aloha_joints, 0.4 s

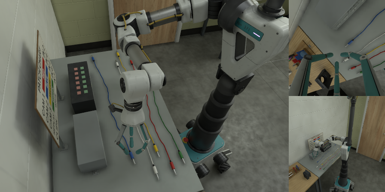R joints 73 27 -81 110 68 -80 -104, 567 55 167, 16 26 -95, -98 -7 -18, 30, tips 0 -21 200, 18 10 199, -18 10 199. Torso joints 402. Base. Camera 736 369 920, -35 -53 -77, -86 51 4
[1.278, 0.478, -1.413, 1.928, 1.195, -1.395, -1.820, 0.17, 0.000, -0.021, 0.200, 0.018, 0.010, 0.199, -0.018, 0.010, 0.199, 0.402, 0.000, 0.000, 0.000]

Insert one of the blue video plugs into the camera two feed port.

[1.124, 0.555, -1.405, 1.885, 1.190, -1.373, -1.751, 0.17, 0.000, -0.021, 0.200, 0.019, 0.010, 0.200, -0.019, 0.010, 0.200, 0.402, 0.000, 0.000, 0.000]
